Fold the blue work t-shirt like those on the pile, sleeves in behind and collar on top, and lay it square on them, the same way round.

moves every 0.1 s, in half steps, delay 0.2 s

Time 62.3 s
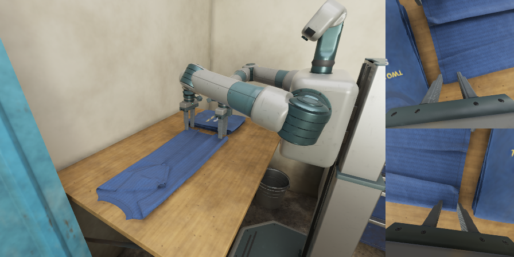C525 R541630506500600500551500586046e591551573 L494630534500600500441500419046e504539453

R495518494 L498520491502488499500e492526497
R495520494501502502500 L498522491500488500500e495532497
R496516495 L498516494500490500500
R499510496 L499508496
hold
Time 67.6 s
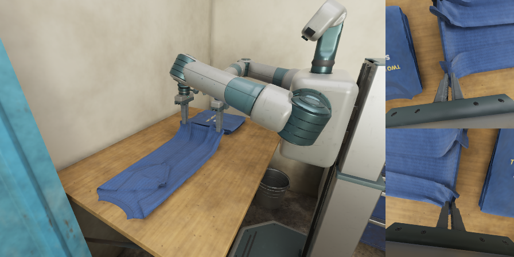C525 R534613495500600499551500586008e579540566 L487614523500600500449500414009e494527440

R471408443 L470408444
R467412441 L467412441
R466418437 L464416438
R466424437 L465424435
R466430437 L465430435
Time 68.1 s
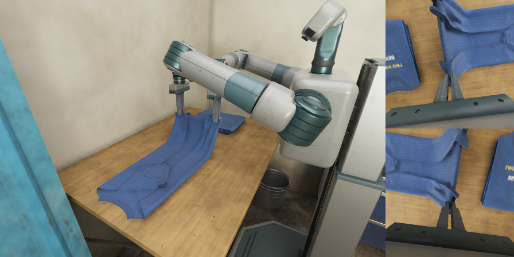C525 R528596485500600499551500586008e571528558 L481597513500600500449500414009e490516429

R466438437 L466438437
R467444441 L467444441e486470451
R470452444 L470452444e489472454
R472460450 L472460450
R481474463 L481474463
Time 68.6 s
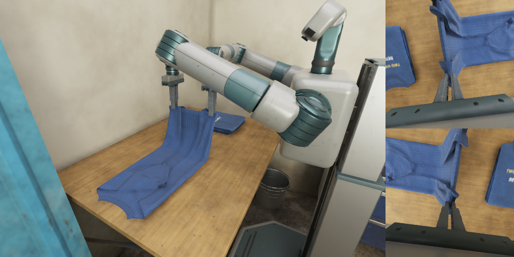C525 R522585474500600500551500586008e563520547 L474585502501600500448500414009e487508418

L490484479
R498492491
hold
hold
hold
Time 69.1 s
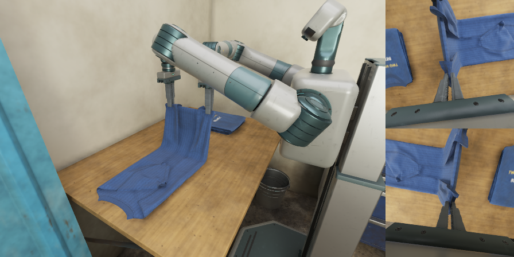C525 R519581469500600499551500586008e560518543 L472582497501600500448500414009e486506414

hold
hold
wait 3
B500503500
B500513500
B500527500
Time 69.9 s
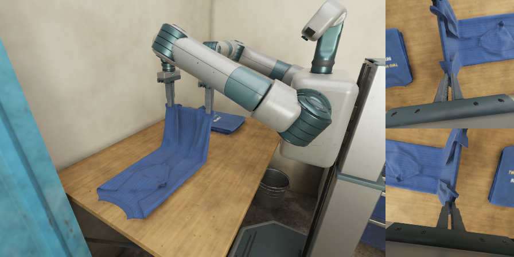C525 R519581469500600499551500586008e560518543 L472582497501600499449500414009e486506413

B500541499
L495498488 B500552500
B500560500
B500564500
B500565499
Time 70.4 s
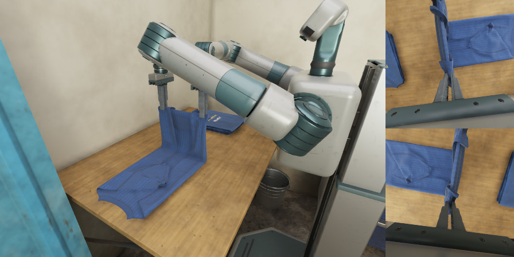C525 R508581451500600499551500586008e549518524 L461582479501600500449500414009e475506395

B500563499
B500557500
B499547500
B499535500
B500522500
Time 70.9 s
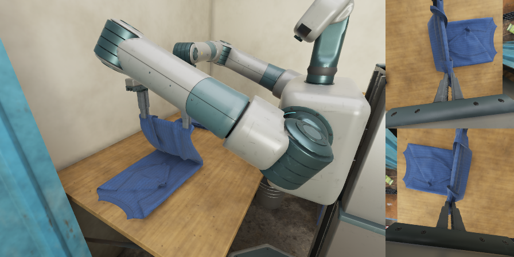C525 R492581424500600500551500586008e534518499 L445582452501600500448500414009e460506369

hold
hold
hold
hold
hold
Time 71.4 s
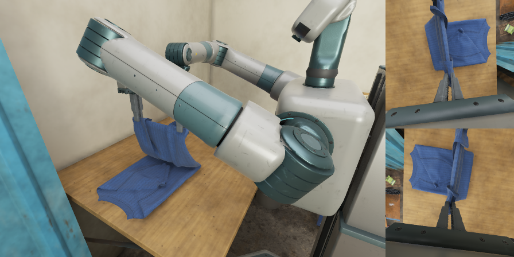C525 R490581421500600499551501586008e531518494 L443582449501600499448500414009e457506365

hold
hold
hold
hold
hold
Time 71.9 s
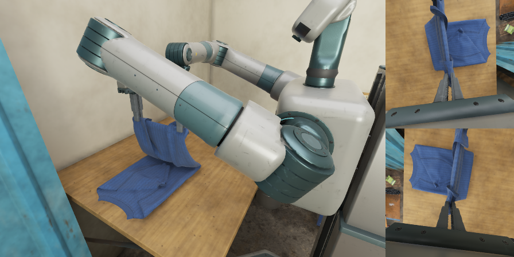C525 R490581420500600499551500586008e531518494 L442582448501600500448500414009e457506365

hold
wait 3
R492506485 L492504485
R483512472 L485512471
R475522456 L475522456
R468530445 L468530445
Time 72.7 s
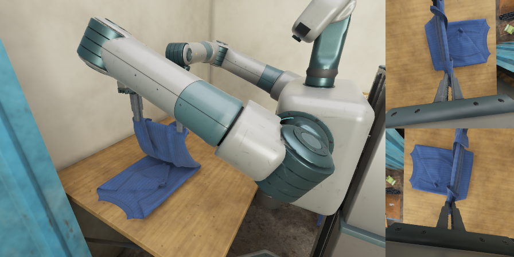C525 R489582419500600499551500586008e530518493 L442582447501600499448500414009e456506363

R463538439 L463536439
R460544436 L460542434
R458550433 L459548432
R458556431 L458556428
R456564429 L458562428
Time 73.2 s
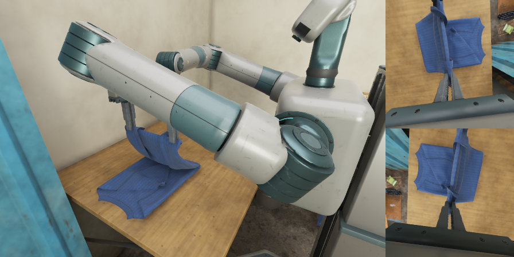C525 R482589408501600500551500586008e521522483 L435590436501600500448500414009e451509353

R459572429 L459570429
R459578432 L461576431
R463584434 L462582435e476540454
R464586441500500503500 L466584440
R468586445 L468586445
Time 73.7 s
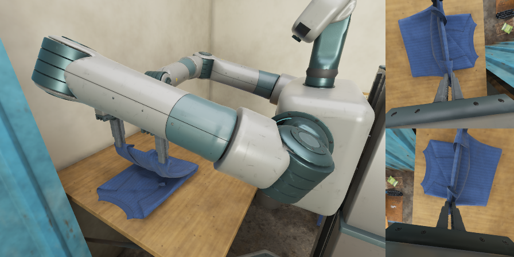C525 R473603395501600500551500586008e511530470 L426603423501600500448500414009e445516342

R472584453 L475584453
R479584460 L479584460
R481580466 L482580468500500503500
R485576473 L485574473
R489568478 L487566479
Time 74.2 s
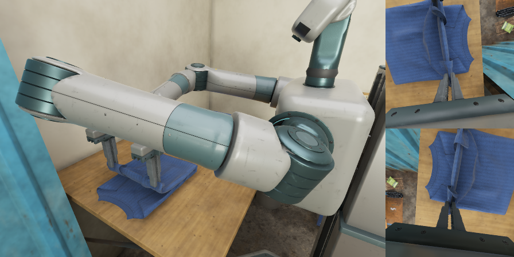C525 R468620386500600500551500586008e505541461 L421620414501600500448500414009e442524336

R491558484 L491558484
R496540490 L495540488
hold
hold
hold
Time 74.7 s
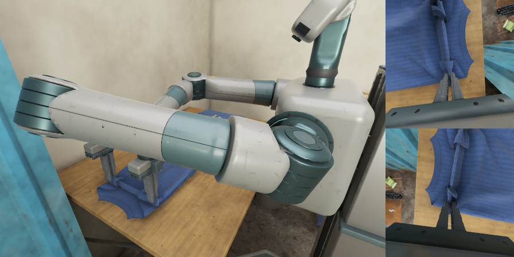C525 R466630382500600500551500586008e503547457 L419630411500600500448500414009e440530335

hold
hold
hold
R501498502
R503498503
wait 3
R498500494500500500510 L498500494500500500509
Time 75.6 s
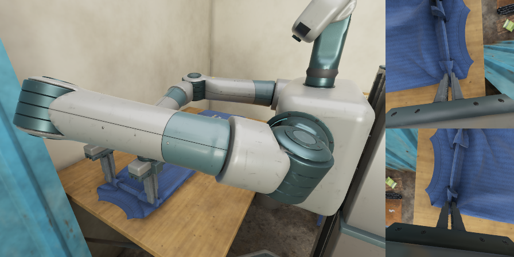C525 R466631383500600500551500586008e504548457 L419631410500600500448500414009e440530334

R494500487498500501522 L494500487498500501521
R491500481 L490500479497500503500
R489500475497500503510 L490500477496500501510
R488500474495500504500 L489500475494500502500
R486500472495500504500 L488500474
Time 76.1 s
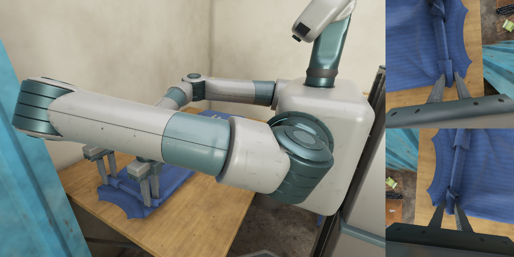C525 R464631381500600499551501586040e503548455 L417631408499600499448499414040e440530333

R485500471495500504500 L485500471495500504500
R484500469495500504500 L484500469495500504500
R485502468495500504500 L482500468495500504500
R482500468494500502500 L482500468494500502500
R481500466493500504500 L481498466494500502500
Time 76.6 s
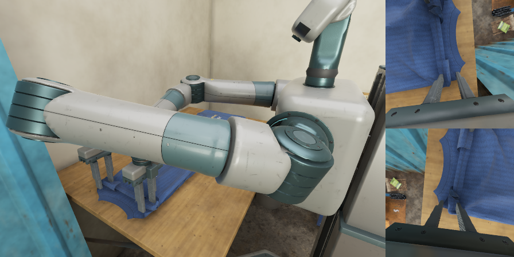C525 R461631375498600497551504586040e502550451 L414631403498600496448496414040e440530331

R480498465 L481498466493500504500e497516481
R481496466494500505500 L482494468e495518483
R485492468495500504500 L486492469494500505500
R489482475494500505500 L488482474494500505500
R491474481 L491472481
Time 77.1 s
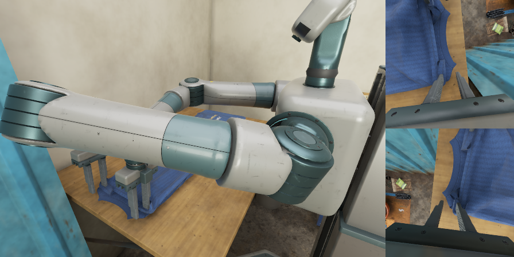C525 R457631369496600493551508586040e501551447 L410631397496600493448492415040e439532327

R494464487493500504500 L495464488495500504500
R498462491 L498460491494500502500
R499460496494500502500 L500460494494500502500
R502462499495500504500 L502462499494500502500
R503464500495500504500 L501464502495500504500
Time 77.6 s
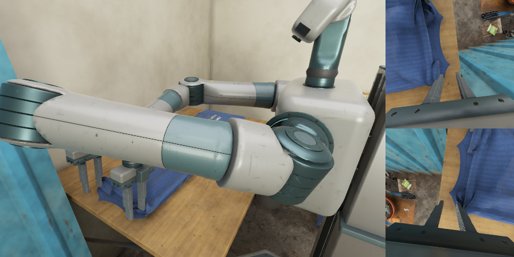C525 R455626365494599489551512585040e501549447 L409626393494599489449488415040e440528326

R504466502495500504500 L504466502495500504500
R503468503 L504468502495500504500
R503470503496500501500 L505470503
R504478502 L504478502
hold
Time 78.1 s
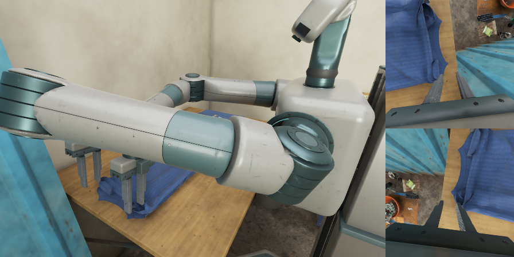C525 R455620366492599487551516585040e502546449 L409620393491599486449484416040e441525327

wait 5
L503496503
R504496502
hold
hold
L504498502
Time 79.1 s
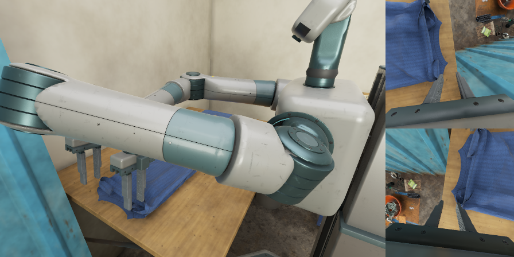C525 R456618366492599485551517585040e502545450 L409618394491599486449483416040e441524327

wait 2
R508498509501500502500 L508496509499510498500
R514496519 L511494519498522494500
R522496528 L517494528498532494500
R525494534503500500500 L519494534496538493500
R529494536 L519494537496540493500
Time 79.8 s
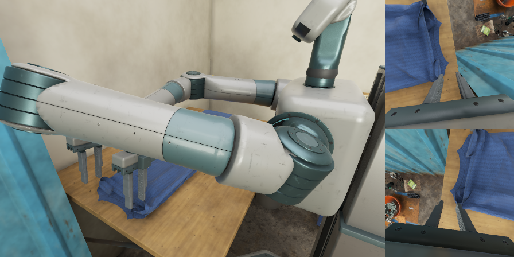C525 R457618368491599486551517585040e502544452 L410618396492599486442484420040e441524329

R530494537 L520494538498542491500
R530494540503500500500 L521492540499542493500
R531494542503500500500 L523494544499542493500
R534494545 L524494546499544493500
R535496546503500500500 L525494547499544490500e503508543
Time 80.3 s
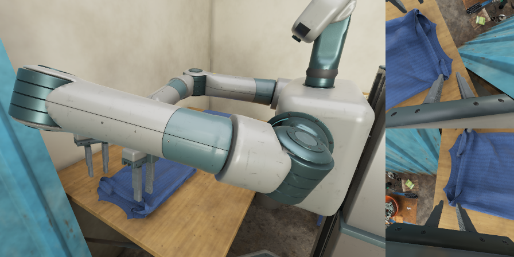C525 R462617375491599488551515585040e505543459 L413617403493599486422486439040e441525334

R535496549504500499500 L527494549499546490500
R535496549 L528494550499546490500
R536494551504500499500 L529494552498546491500
R538496552 L531496553499548493500
R538496552503500500500 L531496553501548492500
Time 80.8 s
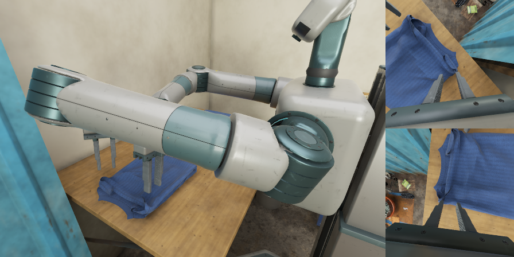C525 R468617384491599490551513585040e508541468 L418616412495599487407491465040e442526342

R537496555503502500500 L531496553501548492500
R538496552503500500500 L531496553501550492500
R536498553504500499500 L532496555501550492500
R537498555504500499500 L532498555501550492500
R537500555 L533500556501550492500
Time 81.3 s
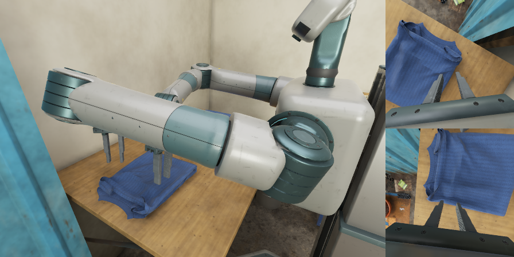C525 R475616394491599492551512585040e513540477 L423616423497599488400497497040e443529350

R536500553503500500500e531492547 L533500553501552492500
R536500553503500500500 L533500553501552492500
R535502552506500500500 L535500552501552492500
R535502552 L534502550501552492500
R534502550 L534504550502552490500
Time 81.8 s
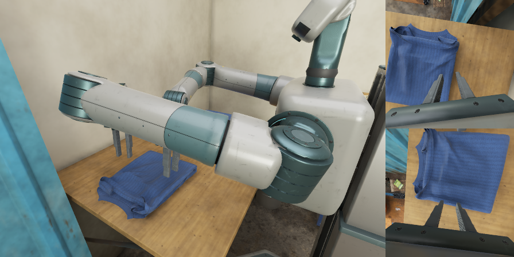C525 R481616404491599494551510585040e518538486 L429616433499599489405502530040e445532358

R532502549504500499500 L532504549503552492500
R531504547 L531504547503552492500
R530506546504500499500 L531504545502552493500
R528506544 L531504545502550493500
R527506543503500500500 L531506542502550493500
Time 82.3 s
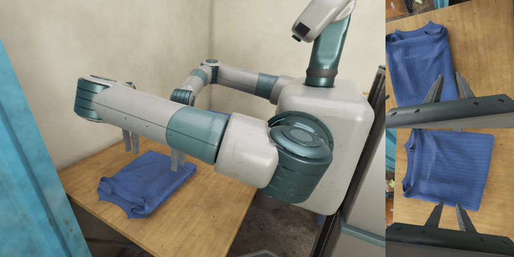C525 R487617414491600496551508586040e524538494 L434617442501600490421507561040e447535366

R526506541503500500500 L531506542503550492500e518516542
R524508540506500500500 L529506539503550492500
R523508538 L530508537503550492500
R520508535 L527508534505550493500
R519508534503502500500 L529508533505550493500
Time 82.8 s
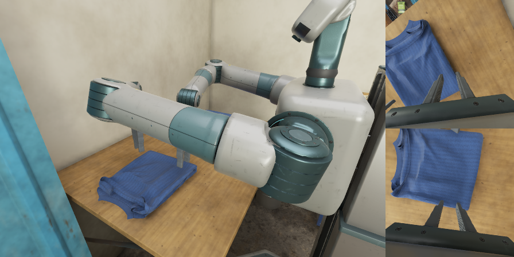C525 R491619422491600499551506586040e529538500 L440619450503600491446509583040e450538373

R518508532503502500500e524502524 L526508530505550493500
R516508531e520500517 L525508529505548493500
R515508529504500499500 L524508527505548493500
R515510527 L524508527505546493500
R514510525504500499500 L523510523503546495500
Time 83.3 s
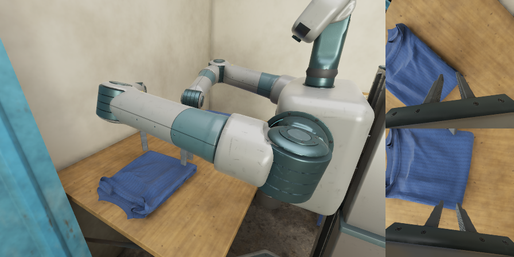C525 R494621428491600500552504585040e534538504 L444621457505600492476509597040e453541378

R513510524504500502500 L521510521503546495500
R511510522 L520508520505544496500
R510508521503500500500 L519508518506544495500
R509508519503500500500 L519508518506542495500
R507508517504500499500 L517508517506542495500
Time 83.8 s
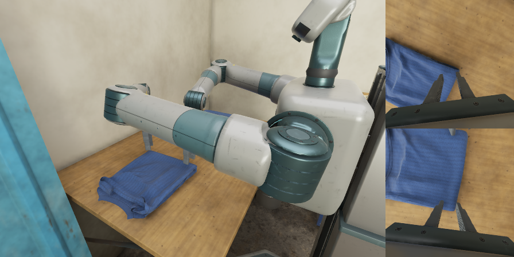C525 R497623433490599503552503586040e537539507 L448623461507600493506507600040e455544382

R508508515 L518508514505540496500
R506506513503500500500 L515506511505540496500
R506506510503500500500 L514506509505538496500
hold
R503502503 L505502503503516497500
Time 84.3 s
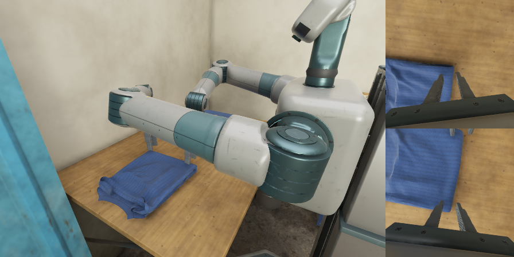C525 R498625436491599504552501586040e538540508 L451625464508599494532503595040e456546384

hold
hold
R502498499
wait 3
R500498497 L502498496
R499498496 L500498494
